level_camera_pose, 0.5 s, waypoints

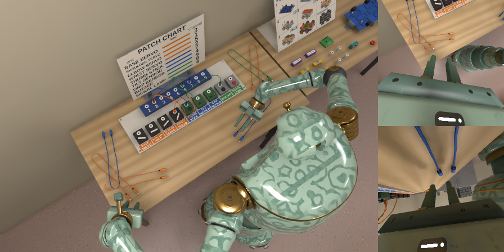R 258 1361 513, -51 58 -64, 77 -1 -63, 26. L -191 1133 125, 6 87 49, 99 0 -12, 26. Base. Camera 1412, 1 93 36, 100 -1 0
R565840378449558436577499437026 L452783281506587549599500488026 B500500500

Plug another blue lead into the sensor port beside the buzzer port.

R563850375450558436578499438026
